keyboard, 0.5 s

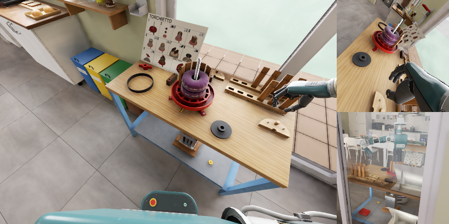R 447 403 314, 0 100 1, -65 -1 76, 25, tips 15 27 124, 24 67 125, 6 67 125, -10 40 66, -21 39 59. Base. Camera 572, 0 81 58, 100 0 0

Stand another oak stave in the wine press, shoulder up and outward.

> d34 r19 w80 k1 e39
